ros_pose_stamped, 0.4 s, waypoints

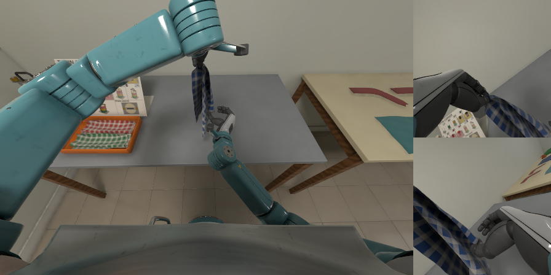R 539 -34 207, 84 51 -21, 52 -85 0, 34, tips 15 22 124, 21 71 125, 4 72 125. L 553 26 397, 37 6 -93, -92 -15 -37, 0, tips 17 -47 122, 22 -58 127, 5 -48 123. Base. Head 0 55. Camera 127 0 611, 57 0 -82, 0 -100 0
right_pose: {position: {x: 0.5392, y: -0.0343, z: 0.2067}, orientation: {x: -0.749, y: -0.211, z: -0.605, w: 0.168}}
right_gripper: {position: 0.0339}
right_thumb: {thumb_x: 0.0153, thumb_y: 0.0223, thumb_z: 0.1245}
right_index: {index_x: 0.0210, index_y: 0.0709, index_z: 0.1250}
right_middle: {middle_x: 0.0041, middle_y: 0.0716, middle_z: 0.1254}
left_pose: {position: {x: 0.5530, y: 0.0255, z: 0.3969}, orientation: {x: -0.748, y: 0.636, z: -0.124, w: 0.144}}
left_gripper: {position: 0.0000}
left_thumb: {thumb_x: 0.0171, thumb_y: -0.0466, thumb_z: 0.1219}
left_index: {index_x: 0.0218, index_y: -0.0580, index_z: 0.1266}
left_middle: {middle_x: 0.0050, middle_y: -0.0484, middle_z: 0.1228}
base: {forward: 0.0000, left: 0.0000, turn_left: 0.000}
head: {pan: 0.001, tilt: 0.961}

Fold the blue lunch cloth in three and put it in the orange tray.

right_pose: {position: {x: 0.5526, y: -0.0259, z: 0.2031}, orientation: {x: -0.749, y: -0.211, z: -0.605, w: 0.169}}
right_gripper: {position: 0.0343}
right_thumb: {thumb_x: 0.0154, thumb_y: 0.0220, thumb_z: 0.1245}
right_index: {index_x: 0.0209, index_y: 0.0710, index_z: 0.1255}
right_middle: {middle_x: 0.0041, middle_y: 0.0718, middle_z: 0.1255}
left_pose: {position: {x: 0.5530, y: 0.0255, z: 0.3970}, orientation: {x: -0.748, y: 0.636, z: -0.125, w: 0.143}}
left_thumb: {thumb_x: 0.0193, thumb_y: -0.0688, thumb_z: 0.1101}
left_index: {index_x: 0.0189, index_y: -0.0340, index_z: 0.1152}
left_middle: {middle_x: 0.0049, middle_y: -0.0444, middle_z: 0.1205}
head: {pan: 0.001, tilt: 0.960}
